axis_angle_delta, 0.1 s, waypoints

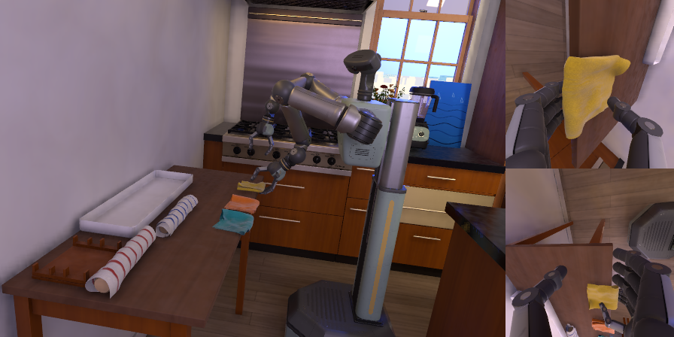R 518 -193 136, 19 9 -98, -98 1 -19, 70, tips 0 -45 145, 23 43 146, 0 43 146, -23 43 147. L 481 45 20, 72 -1 -70, 70 0 72, 53, tips 0 37 145, 23 -35 147, 0 -35 147, -23 -35 146. Base. Camera 317 1675 545, 12 -96 -27, -99 -14 8

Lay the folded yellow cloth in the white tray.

right position: 0.0 0.0 0.0; thumb: 0.0 0.1 0.0; index: 0.0 0.0 0.0; middle: 0.0 0.0 0.0; ring: 0.0 0.0 0.0
left position: -0.3 0.1 -0.2; gripper: 4.2; thumb: 0.0 -0.6 0.0; index: 0.0 0.6 0.0; middle: 0.0 0.6 0.0; ring: 0.0 0.6 0.0
base: 0.0 0.0 0.0
